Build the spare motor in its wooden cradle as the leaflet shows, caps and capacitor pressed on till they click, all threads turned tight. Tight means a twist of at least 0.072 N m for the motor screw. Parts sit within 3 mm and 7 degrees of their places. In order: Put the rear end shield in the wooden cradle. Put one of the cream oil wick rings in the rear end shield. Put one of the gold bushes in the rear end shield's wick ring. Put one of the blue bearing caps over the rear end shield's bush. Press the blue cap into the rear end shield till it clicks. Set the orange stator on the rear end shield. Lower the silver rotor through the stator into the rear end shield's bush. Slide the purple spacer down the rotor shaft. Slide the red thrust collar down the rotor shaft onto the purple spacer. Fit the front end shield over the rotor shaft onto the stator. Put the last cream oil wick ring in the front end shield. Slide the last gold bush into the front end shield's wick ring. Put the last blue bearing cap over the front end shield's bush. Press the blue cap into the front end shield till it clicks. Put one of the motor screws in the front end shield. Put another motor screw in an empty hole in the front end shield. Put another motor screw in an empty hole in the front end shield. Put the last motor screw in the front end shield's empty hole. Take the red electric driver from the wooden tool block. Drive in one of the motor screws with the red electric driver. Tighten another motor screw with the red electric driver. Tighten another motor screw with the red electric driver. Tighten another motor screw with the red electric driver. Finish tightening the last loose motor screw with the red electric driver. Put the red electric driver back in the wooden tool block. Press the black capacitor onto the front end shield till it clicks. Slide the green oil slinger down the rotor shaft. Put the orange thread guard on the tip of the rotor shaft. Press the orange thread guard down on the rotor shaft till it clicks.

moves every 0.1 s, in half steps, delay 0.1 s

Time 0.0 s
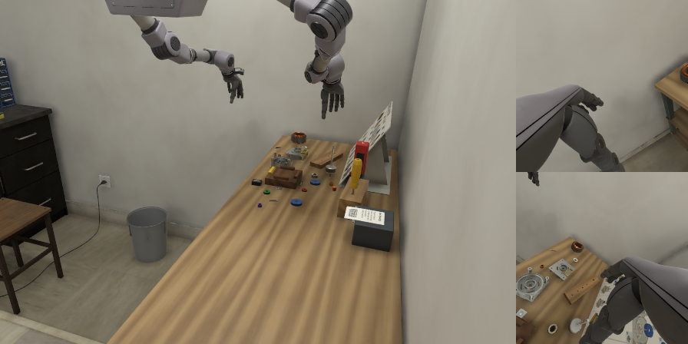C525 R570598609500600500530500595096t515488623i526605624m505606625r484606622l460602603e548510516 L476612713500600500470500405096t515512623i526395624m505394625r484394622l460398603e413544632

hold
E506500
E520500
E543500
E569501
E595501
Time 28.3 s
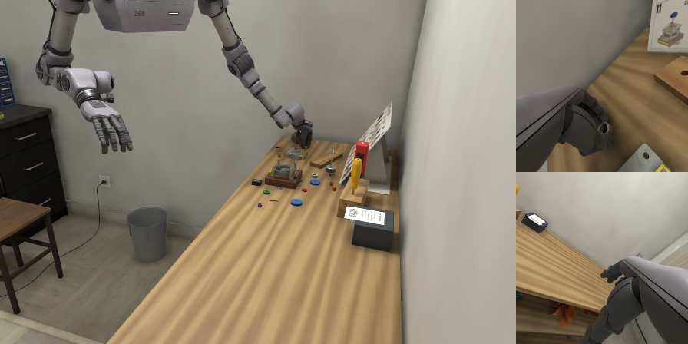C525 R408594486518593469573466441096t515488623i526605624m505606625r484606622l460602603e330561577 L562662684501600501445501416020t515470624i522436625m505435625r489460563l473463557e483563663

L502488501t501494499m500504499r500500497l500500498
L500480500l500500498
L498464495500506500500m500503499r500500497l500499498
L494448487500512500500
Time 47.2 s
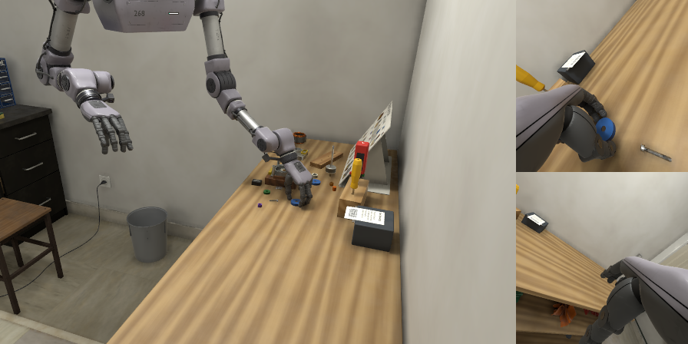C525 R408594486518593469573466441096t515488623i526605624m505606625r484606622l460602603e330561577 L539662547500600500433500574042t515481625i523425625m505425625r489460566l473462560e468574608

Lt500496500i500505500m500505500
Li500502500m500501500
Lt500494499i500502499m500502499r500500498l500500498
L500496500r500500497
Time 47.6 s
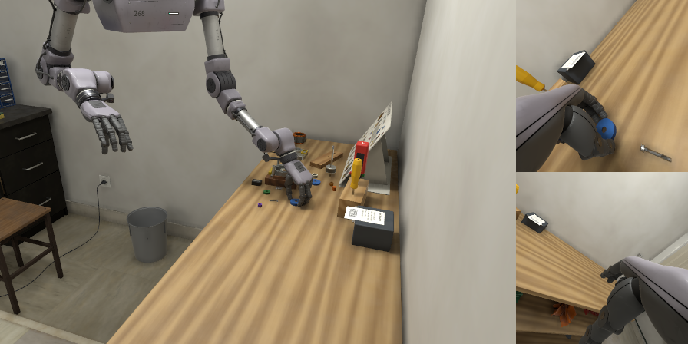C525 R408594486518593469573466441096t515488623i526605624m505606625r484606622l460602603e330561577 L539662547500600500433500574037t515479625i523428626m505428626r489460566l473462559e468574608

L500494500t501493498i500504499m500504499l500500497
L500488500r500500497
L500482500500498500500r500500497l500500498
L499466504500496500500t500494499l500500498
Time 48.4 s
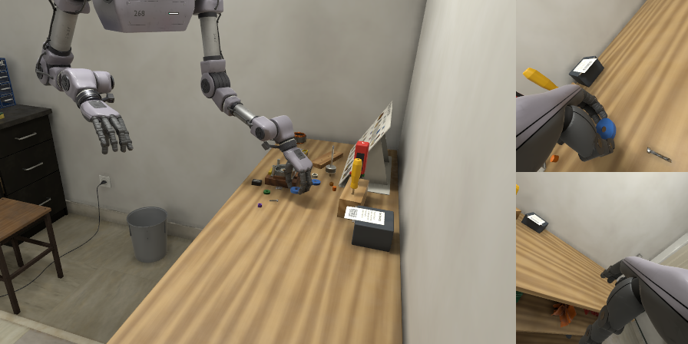C525 R408594486518593469573466441096t515488623i526605624m505606625r484606622l460602603e330561577 L538647550500600500426500567035t515478624i523428625m505428625r488459560l473461554e460576615

L488450576500476500500
L485474596500474500500
L483492602500474500500
L483500600500476500500
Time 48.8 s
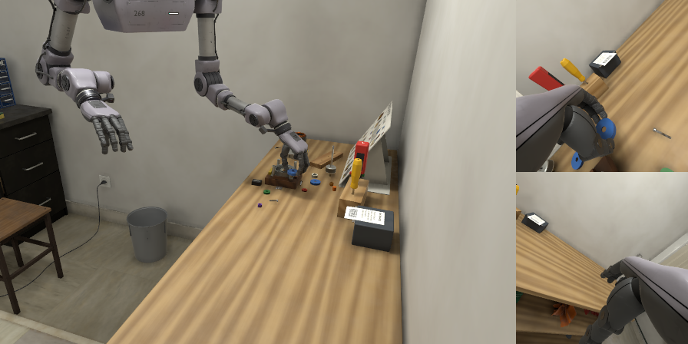C525 R408594486518593470573466441096t515488623i526605624m505606625r484606622l460602603e330561577 L536640565500600500416500555035t515478624i523428625m505428625r488459560l473461554e454577626

L482502598500476500500
L485502588502478501500
L488504576502480501500
L490510564500482500500
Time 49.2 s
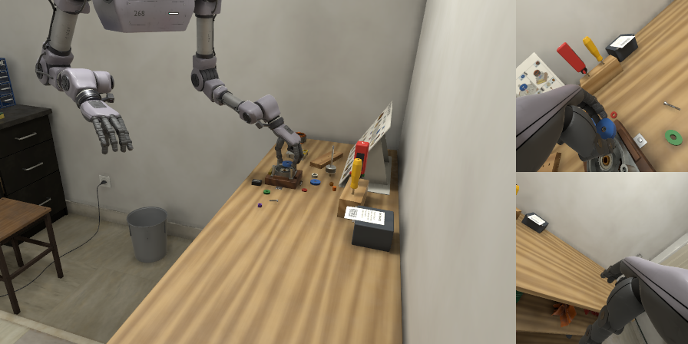C525 R408594486518593469573466441096t515488623i526605624m505606625r484606622l460602603e330561577 L533640584500600500409500540035t515478624i523428625m505428625r488459560l473461554e448576642

L490518552500486500500
L495524532500490500500
L497522514501494498500
L499514504501496498500
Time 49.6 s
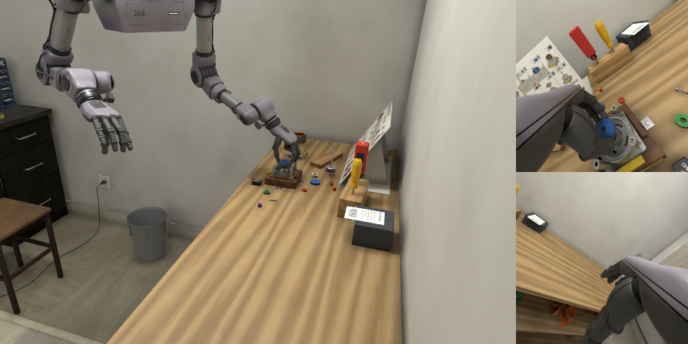C525 R408594486518593469573466441096t515488623i526605624m505606625r484606622l460602603e330561577 L531644594500600500405500532035t515478624i523428625m505428625r488459560l473461554e447573650

hold
hold
hold
L500510500
L500520500
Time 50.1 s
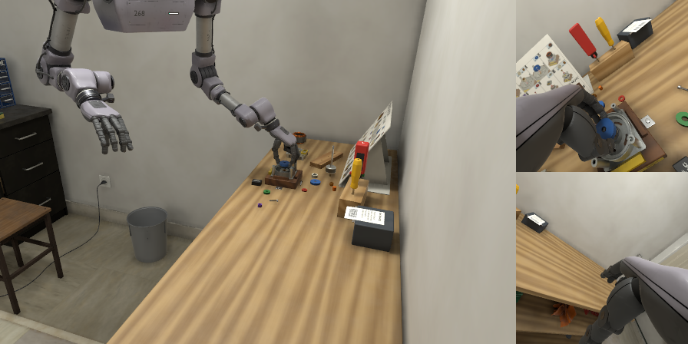C525 R408594486518593469573466441096t515488623i526605624m505606625r484606622l460602603e330561577 L531645594501600500405501531035t515478624i523428625m505428625r488459560l473461554e446573650

L500522500
L501518498
L500512500
L500508500
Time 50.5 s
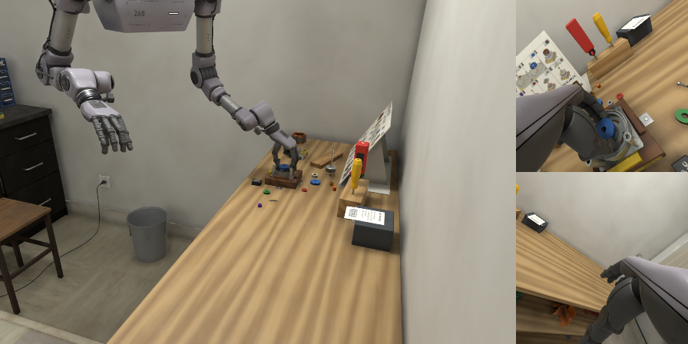C525 R408594486518593469573466441096t515488623i526605624m505606625r484606622l460602603e330561577 L531649594500600500405501530035t515478624i523428625m505428625r488459560l473461554e447574648

L500506500
L500506500
L500506500
L500508500
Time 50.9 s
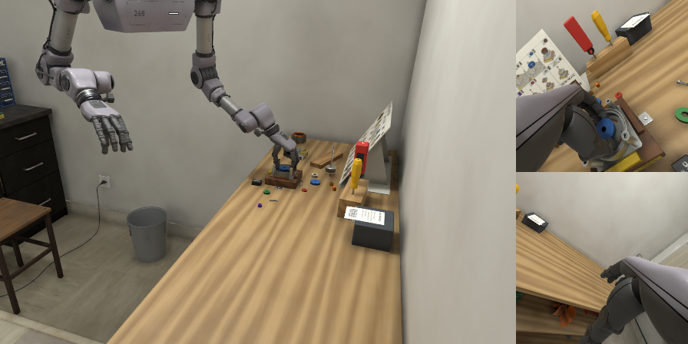C525 R408594486518593469573466441096t515488623i526605624m505606625r484606622l460602603e330561577 L531650594501600500405501531035t515478624i523428625m505428625r488459560l473461554e447574648

hold
hold
hold
Lt500497500i500502500m500502500
L500500500500502500500t501500500i500501500m500501500
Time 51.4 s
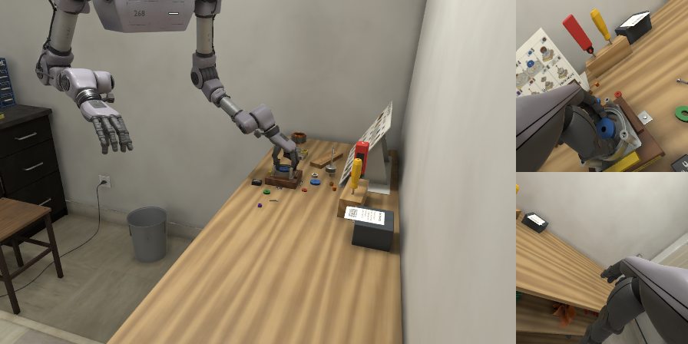C525 R408594486518593469573466441096t515488623i526605624m505606625r484606622l460602603e330561577 L531651594501600500405501531035t515478624i523428625m505428625r488459560l473461554e447574647

Lt500501500i500499500m500499500
hold
Lt500501500i500499500m500498500
Lt500502500i500498500
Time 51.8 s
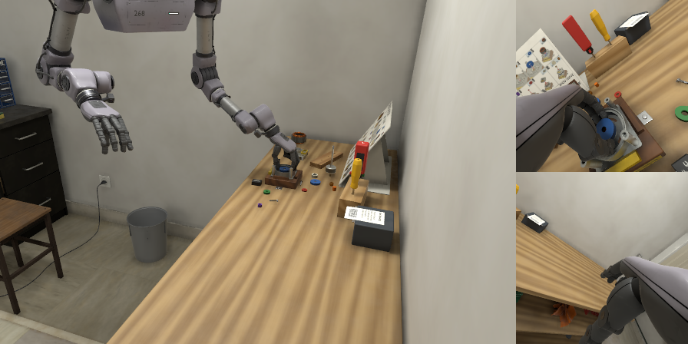C525 R408594486518593469573466441096t515488623i526605624m505606625r484606622l460602603e330561577 L531651594501600500405501531037t515479624i523427626m505427626r488459560l473461554e447574648

L500498500t500505500i500496500m500495500
L500494500500498500500t500506500i500495500
L501488503t500506500i500495500m500495500
L501486503t500506500
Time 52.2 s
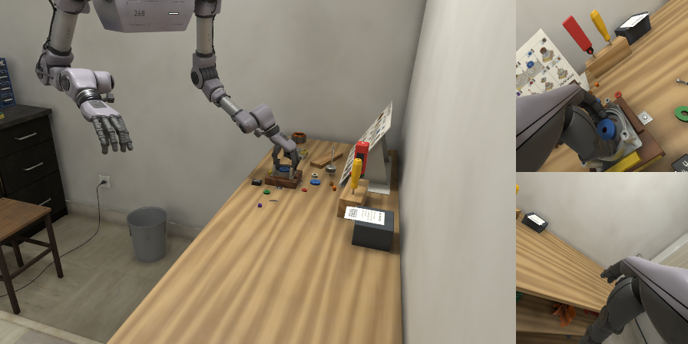C525 R408594486518593469573466441096t515488623i526605624m505606625r484606622l460602603e330561577 L531650594501600500405501531043t515482624i523424626m505423625r488459560l473461554e447574648

L501490503i500499500m500500499
L500496500t500499500m500501500r500501502l500501502
L500498500i500501500r500501504l500501504
Lr500501505l500501505
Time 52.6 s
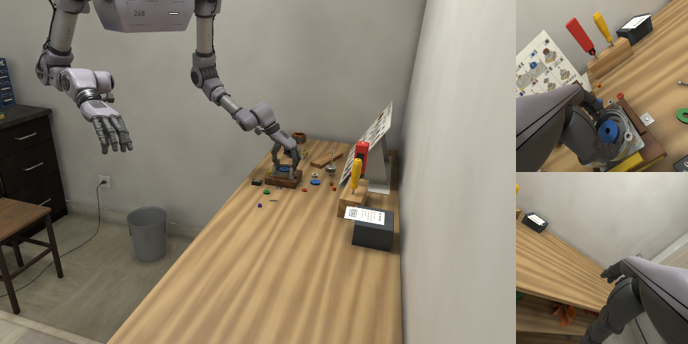C525 R408594486518593469573466441096t515488623i526605624m505606625r484606622l460602603e330561577 L531649594501600500405501530049t515486624i523422626m505422625r488459560l473462554e447574649

Lt500498500i500502500m500501500r500500505l500500504
Lt500495501i500505500m500505500r500500503
Lt500492501i499508500m500508500l500500501
Lt500490500i499510500m500510500
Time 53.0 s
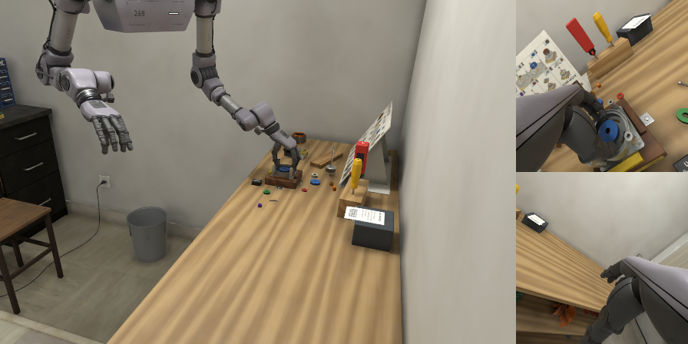C525 R408594486518593469573466441096t515488623i526605624m505606625r484606622l460602603e330561577 L531649594501600500405501531044t515483624i523424626m505424625r489460566l473462559e447574649

Lt500493500i499506500m500505500
Lt500495500i499506500m500505500
Lt500496500m500504500
Lt501486496i499508498m500508498r500500499l500500499
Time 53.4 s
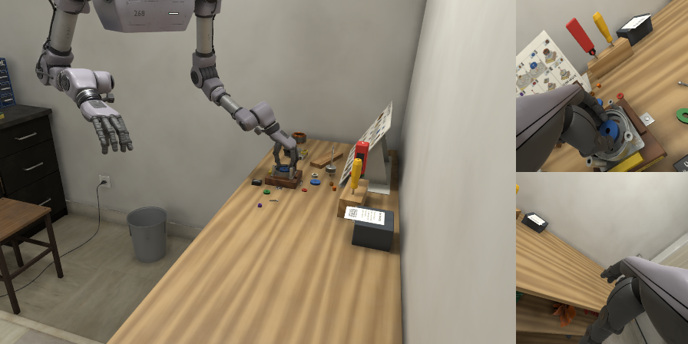C525 R408594486518593469573466441096t515488623i526605624m505606625r484606622l460602603e330561577 L531649594501600500405501531025t515473625i522433626m505432625r489460566l473462560e447574649

Lt500499500i500501500m500501500r500501500l500501500
L500504500t500501500i500499500m500499500r500500501l500500501
L500508500m500498501r500500501l500500501
L500512500
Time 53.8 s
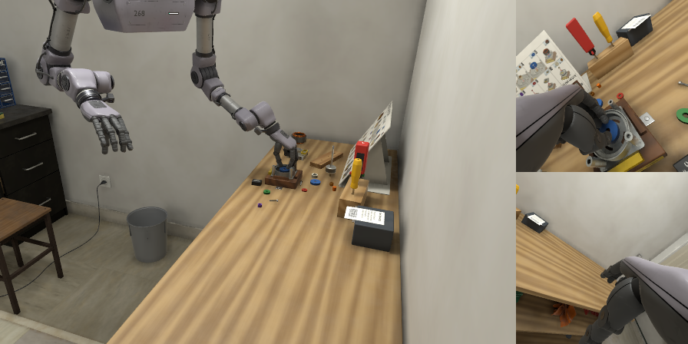C525 R408594486518593469573466441096t515488623i526605624m505606625r484606622l460602603e330561577 L531649594501600500405501531017t515468624i522437625m505436625r489460566l473463560e447574649

L500512500
L499516502
L497520501
L497524501i500498501
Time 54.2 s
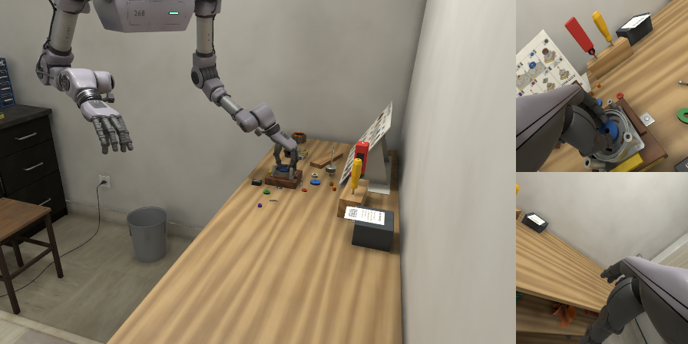C525 R409594486518593469573466441096t515488623i526605624m505606625r484606622l460602603e330561577 L532650594501600500405501531019t515471624i522438625m505437625r489460567l473463560e447574648

L495528502
L494534504i500501500
L498500499500500500500t502489498i500505498m500503499r500500498l500500498
Lt503481495i499509497m500507497r500500497l500500497
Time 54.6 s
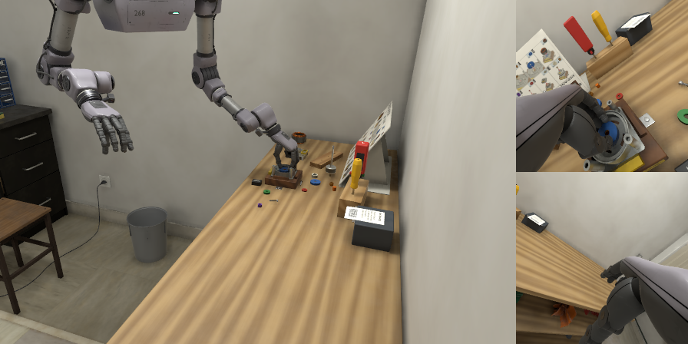C525 R409594486518593469573466441096t515488623i526605624m505606625r484606622l460602603e330561577 L532650593500600500405500531022t514474624i522436626m505437625r489460567l473463560e448574648

Lt503479493i499510496m500509496r500500497
Lt501486495r500500497l500500497
Lt501494498i500503499m500502499r500500497
Lr500500497l500500498
